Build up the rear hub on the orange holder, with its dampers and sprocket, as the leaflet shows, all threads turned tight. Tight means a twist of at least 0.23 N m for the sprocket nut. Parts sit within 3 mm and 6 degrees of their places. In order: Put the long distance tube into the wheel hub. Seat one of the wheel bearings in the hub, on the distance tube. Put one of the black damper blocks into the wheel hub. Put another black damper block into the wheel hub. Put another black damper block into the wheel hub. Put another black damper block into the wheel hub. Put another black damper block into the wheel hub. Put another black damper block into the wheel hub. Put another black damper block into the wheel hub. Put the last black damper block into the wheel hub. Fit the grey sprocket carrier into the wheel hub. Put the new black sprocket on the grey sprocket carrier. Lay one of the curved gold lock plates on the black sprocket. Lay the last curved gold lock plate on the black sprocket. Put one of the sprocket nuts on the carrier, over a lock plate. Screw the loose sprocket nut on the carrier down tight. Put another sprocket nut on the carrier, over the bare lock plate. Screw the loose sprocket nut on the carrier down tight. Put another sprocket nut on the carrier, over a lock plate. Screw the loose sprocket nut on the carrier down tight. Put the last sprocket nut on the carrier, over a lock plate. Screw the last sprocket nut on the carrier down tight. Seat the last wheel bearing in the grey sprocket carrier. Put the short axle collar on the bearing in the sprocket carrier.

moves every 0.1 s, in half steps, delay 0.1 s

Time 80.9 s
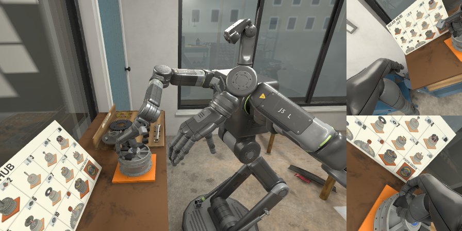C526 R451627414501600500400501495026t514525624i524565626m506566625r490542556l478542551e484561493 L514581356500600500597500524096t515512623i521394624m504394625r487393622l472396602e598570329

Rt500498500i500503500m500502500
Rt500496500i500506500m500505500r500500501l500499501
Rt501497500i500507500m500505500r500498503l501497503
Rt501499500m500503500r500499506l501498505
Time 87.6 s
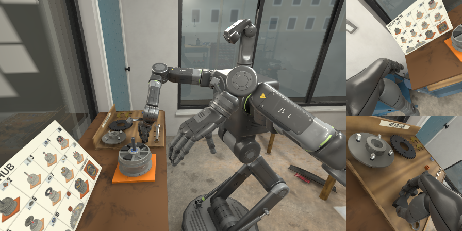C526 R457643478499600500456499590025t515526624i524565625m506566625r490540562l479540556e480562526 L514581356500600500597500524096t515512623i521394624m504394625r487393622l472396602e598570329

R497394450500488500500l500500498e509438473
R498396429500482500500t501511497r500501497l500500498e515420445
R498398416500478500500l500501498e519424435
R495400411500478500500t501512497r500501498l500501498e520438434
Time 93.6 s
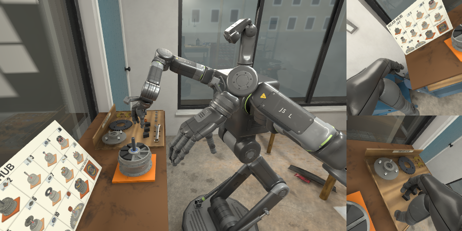C526 R456616468500600500443500582045t515517625i524576625m506577626r490541566l479540559e485544523 L514581356500600501597500524096t515512623i521394624m504394625r487393622l472396602e598570329

R503558613500520500500
R504560606502518499500
R503562590502516499500e502542566
R503558563500510500500
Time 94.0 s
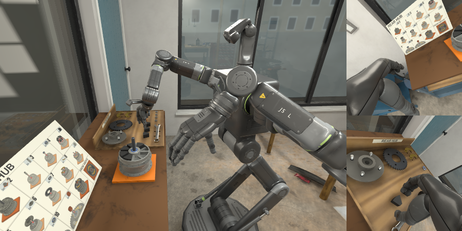C526 R457628489500600500454500589045t515517625i524576625m506577626r490541566l479540559e485551538 L514581356500600500597500524096t515512623i521394624m504394625r487393622l472396602e598570329

R501548533
R501528511
hold
R500502500
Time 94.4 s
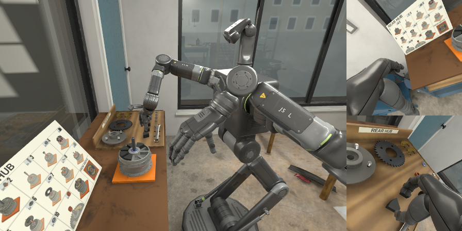C526 R457637495500600500457500590045t515517625i524576625m506577626r490541566l479540559e484555541 L514581356500600500597500524096t515512623i521394624m504394625r487393622l472396602e599570329

hold
hold
R502506504
R502518504
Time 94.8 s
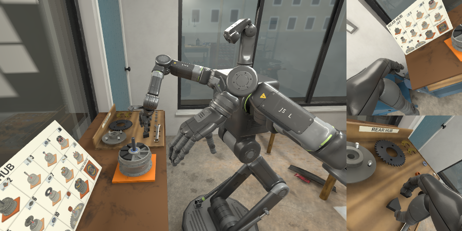C526 R457637495500600500457500590045t515517625i524576625m506577626r490541566l479540559e484555541 L514581356500600500597500524096t515512623i521394624m504394625r487393622l472396602e599570329

R500534504
R499544503
R499540503502500499500
R501528502
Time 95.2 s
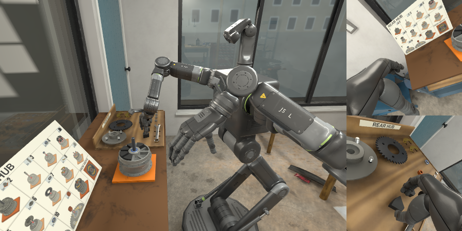C526 R457644495500600500457500590045t515517625i524576625m506577626r490541566l479540559e483560539 L514581356500600500597500524096t515512623i521394624m504394625r487393622l472396602e599570329

R501512502
hold
hold
Rt500502500i500497500m500496500
Rt500505500i500495500m500494500
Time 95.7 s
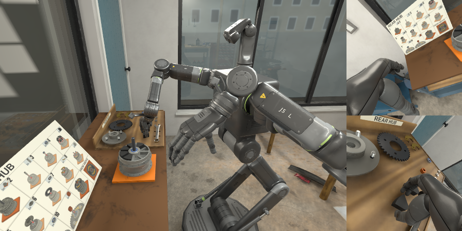C526 R457647495500600501457500590044t515517625i524576625m506576626r490541566l479540559e483561539 L514581356500600500597500524096t515512623i521394624m504394625r487393622l472396602e599570329

Ri500495500m500494500
Rt500505500i500495500m500494500
Rt500505500i500495500m500494500
Rt500505500i500495500m500494500
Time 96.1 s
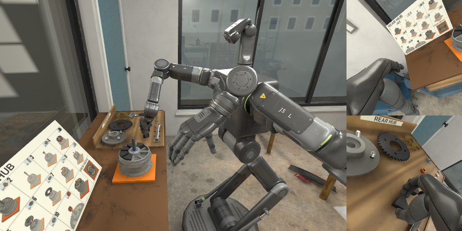C526 R457647495500600501457500590032t515523625i524570626m506568626r490541566l479540559e483561539 L514581356500600500597500524096t515512623i521394624m504394625r487393622l472396602e599570329

Rt500505500i500494500m500494500
Rt500502499i500499499m500498499
R501500502t500507498i499497499m500497498r500500499
Rt501513496i499495498m500495497r500500497l500500497
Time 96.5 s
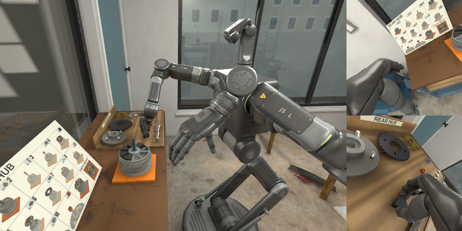C526 R457647495500600500457500590027t515524625i524567625m506565626r490541566l479540559e483561539 L514581356500600500597500524096t515512623i521394624m504394625r487393622l472396602e599570329

R501496502t501516496i499493498m500493497
R501482502r500500497
R499464498498498501500t501513497r500500497l501501498
R499436485498486501500l501501498e509456504
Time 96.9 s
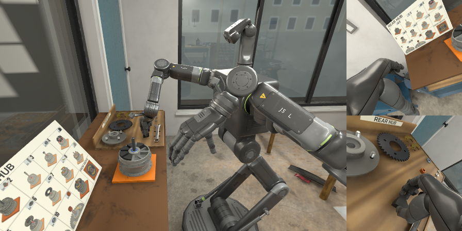C526 R457646495500600501457500590024t516527624i524566625m506565625r490540563l478540557e483561539 L514581356500600500597500524096t515512623i521394624m504394625r487393622l472396602e599570329

R500412469500470500500r500500497l501501498
R501412448502442499500
R500428433500418500500r500501497l500500498
R499442427500406500500e514460511
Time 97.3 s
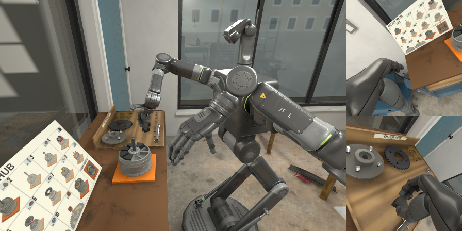C526 R457630487500600501434500575024t516527624i524566625m506565625r490540560l479541554e485550540 L514581356500600500597500524096t515512623i521394624m504394625r487393622l472396602e599570329

R497446428500404500500t500513497r500501497l500500498e516462514
R497446428500402500500e517468521
R499448427499402498500e515480521
R499448427497404499500r500501499l500501499e513488527
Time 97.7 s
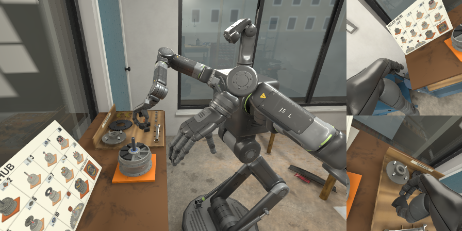C526 R456619472500600501401500517024t515527624i524566625m506565625r490541557l478541552e489543543 L514581356500600500597500524096t515512623i521394624m504394625r487393622l472396602e598570329

R498446425497404499500e511492521
R499448427497404499500e505498511
R502452423498402501500e499504503
R507460420497404499500e490514489
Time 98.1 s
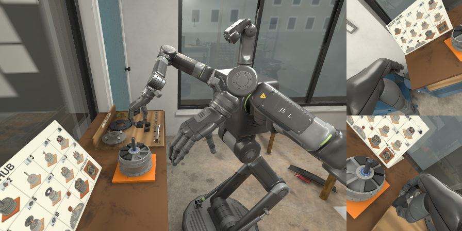C526 R457609457500600502412501452024t515527624i524566625m506565625r490542556l478542551e490542545 L514581356500600500597500524096t515512623i521394624m504394625r487393622l472396602e599570329

R515470419497404499500e482524473
R523482417497404499500e475538463
R529492416497404499500e469552446
R537504410497410499500e468556427
